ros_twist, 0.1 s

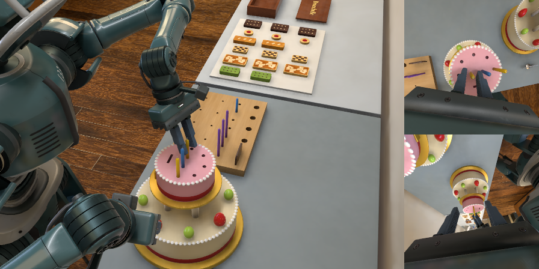R 379 -228 1193, 0 62 -79, -100 0 0, 60. L 401 62 1121, 32 -17 -93, -47 -88 0, 22. Base. Camera 586 -682 1822, -15 74 -66, 98 20 0

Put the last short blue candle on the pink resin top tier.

right_twist: {linear: {x: 0.000, y: 0.000, z: 0.000}, angular: {x: 0.00, y: 0.00, z: 0.00}}
right_gripper: {position: 0.060}
left_twist: {linear: {x: 0.000, y: 0.000, z: 0.100}, angular: {x: 0.00, y: 0.00, z: 0.00}}
left_gripper: {position: 0.022}
cmd_vel: {linear: {x: 0.000, y: 0.000}, angular: {z: 0.00}}
